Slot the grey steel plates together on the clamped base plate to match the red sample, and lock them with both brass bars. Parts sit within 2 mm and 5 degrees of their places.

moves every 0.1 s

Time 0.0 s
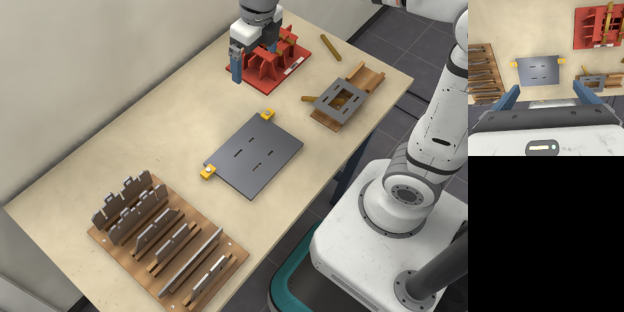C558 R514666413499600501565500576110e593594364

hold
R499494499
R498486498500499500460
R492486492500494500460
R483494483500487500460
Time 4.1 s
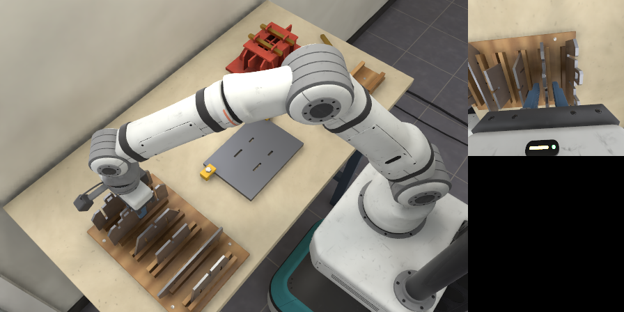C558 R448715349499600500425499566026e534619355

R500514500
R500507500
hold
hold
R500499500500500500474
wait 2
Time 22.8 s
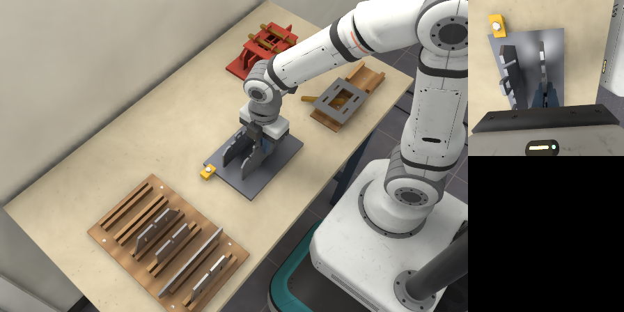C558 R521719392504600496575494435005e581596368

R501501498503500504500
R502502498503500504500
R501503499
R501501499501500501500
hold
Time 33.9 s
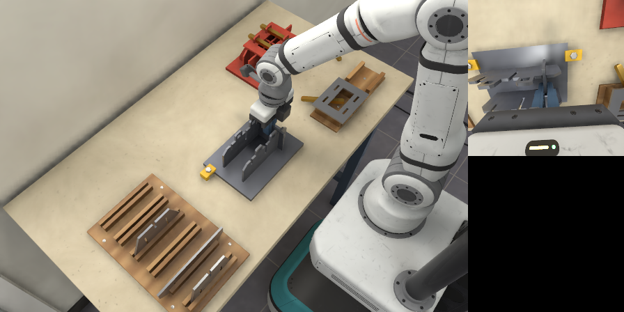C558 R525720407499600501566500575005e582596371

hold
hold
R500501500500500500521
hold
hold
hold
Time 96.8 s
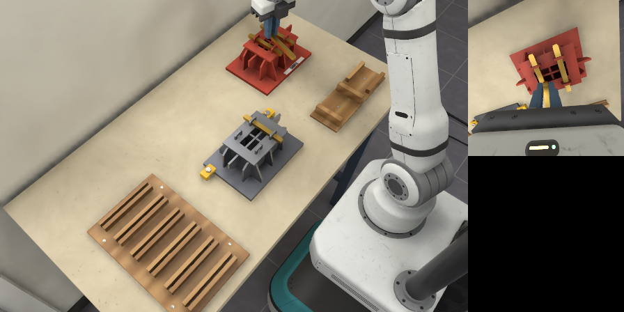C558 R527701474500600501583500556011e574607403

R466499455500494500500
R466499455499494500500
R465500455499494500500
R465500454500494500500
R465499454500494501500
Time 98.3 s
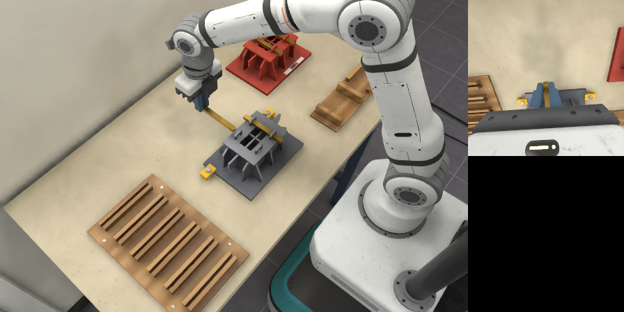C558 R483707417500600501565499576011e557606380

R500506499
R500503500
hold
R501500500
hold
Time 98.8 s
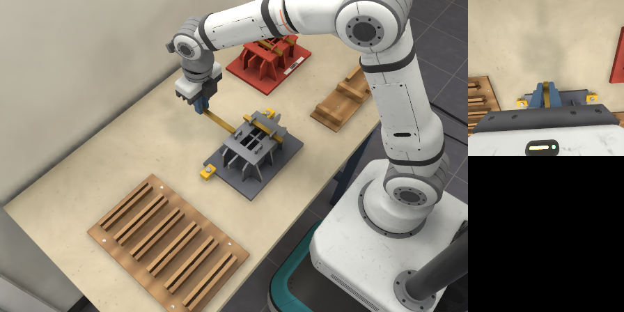C558 R483709417499600501565500576011e557606381

hold
hold
R503502498499500500500
R505504496
R507504495
R506501495
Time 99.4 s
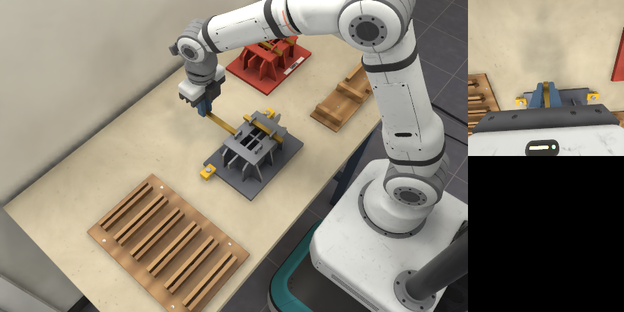C558 R485710415500600500566500576011e557606380

R508501494
R510500492
R514500488
R518500485
R519500484
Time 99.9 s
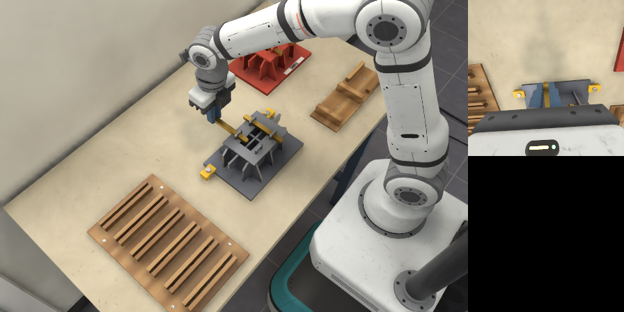C558 R491710409499600500566500575011e562603377

R518500484
R515500487500499499500
R512500490
R510500492
R511500492
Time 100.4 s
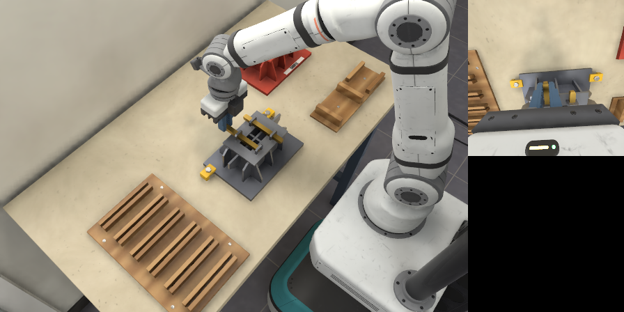C558 R498710404499600500565500576011e569600373

R512501490
R512501490
R509501493
R505501496
R502501498
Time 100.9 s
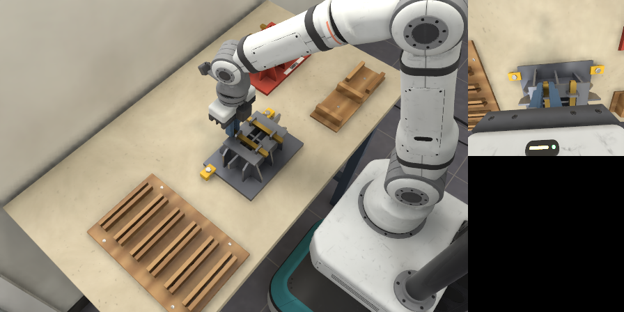C558 R502710400499600500565500576011e573598371

hold
hold
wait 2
R501501500500500500515
hold
R500501500
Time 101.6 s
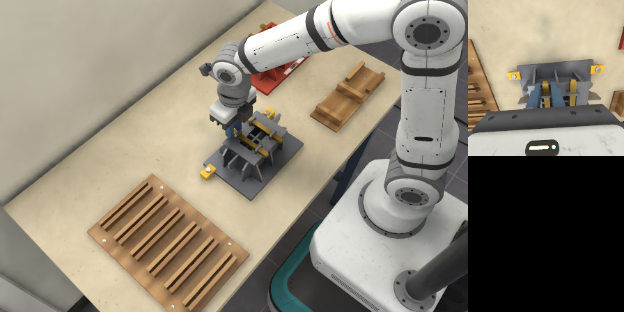C558 R503710400499600501565500576024e573598371

hold
R499495500
R500486500
R500473500500500500540
R500459500500500500540
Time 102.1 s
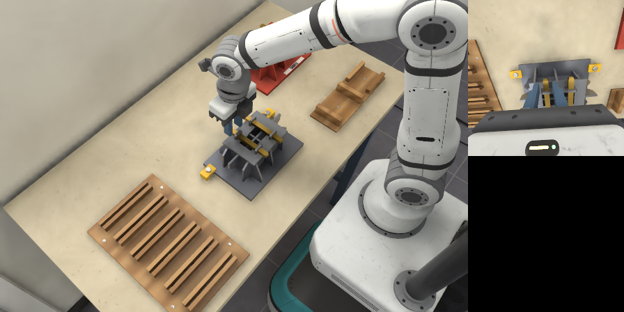C558 R502705400500600500565500576026e576597370

R500451500500500500540
R500449500499500500540
R500457500499500499540
R499469500500500499540
R499482500500500500540
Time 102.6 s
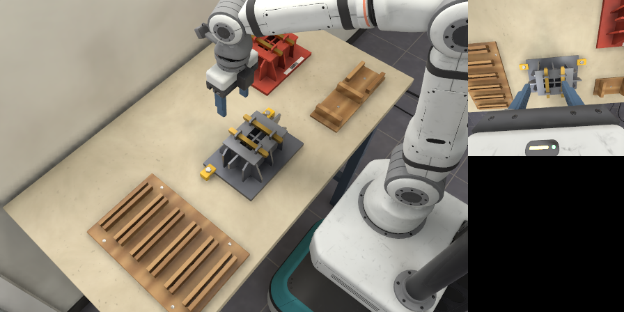C558 R502682400500600500565500576068e584595366

R500493500500500500540
R500499501500500500533
hold
R500500500
hold
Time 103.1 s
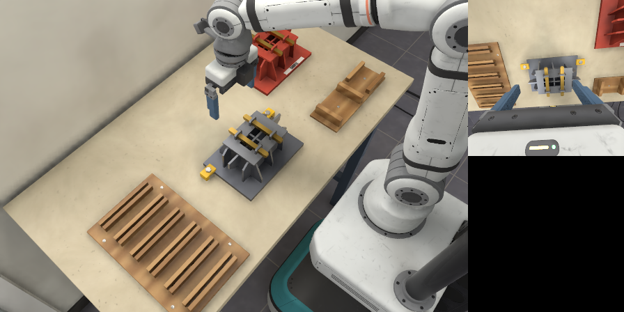C558 R502680400500600500565500576110e585595366

hold
hold
hold
hold
hold
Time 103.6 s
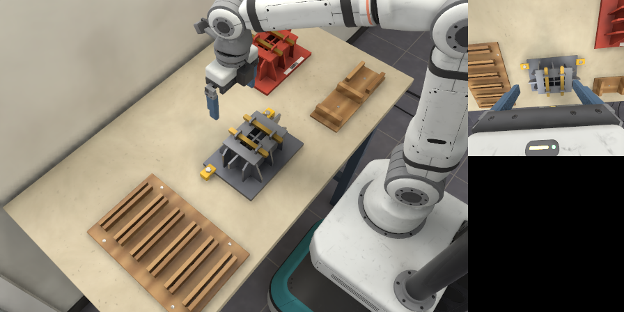C558 R502680400500600500565500576110e585595366

hold
hold
hold
hold
hold
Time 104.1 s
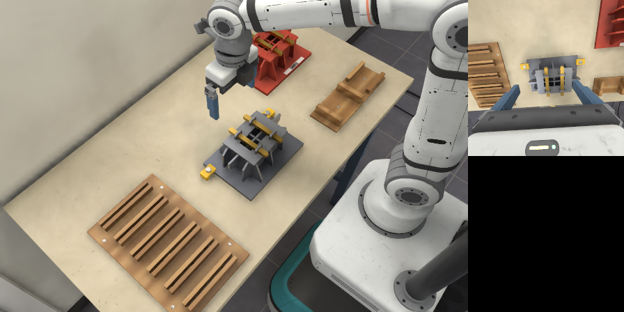C558 R502680400500600500565500576110e585595366

done
